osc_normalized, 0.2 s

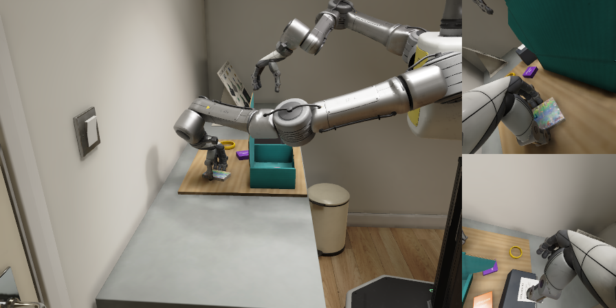R 632 -148 1119, 1 3 -100, 95 -32 0, 73, tips 11 6 134, 24 96 136, 7 95 136, -11 96 131. L 744 137 878, -7 -1 -100, 17 99 -2, 54, tips 12 -12 134, 25 -83 135, 6 -82 135, -11 -83 131. Base. Camera 312 1299 1449, 29 -88 -38, -95 -30 -3

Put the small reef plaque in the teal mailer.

[0.249, 0.028, -0.042, 0.041, -0.017, 0.337, -0.41, 0.000, 0.000, 0.000, 0.000, 0.000, 0.000, 0.000, 0.000, 0.000, 0.000, 0.000, 0.000, 0.000, 0.000, 0.000, 0.000, 0.000, 0.000, 0.24, -0.001, -0.022, 0.000, 0.000, 0.014, 0.000, 0.000, -0.019, -0.005, 0.000, 0.010, 0.000, 0.000, 0.000, 0.000]
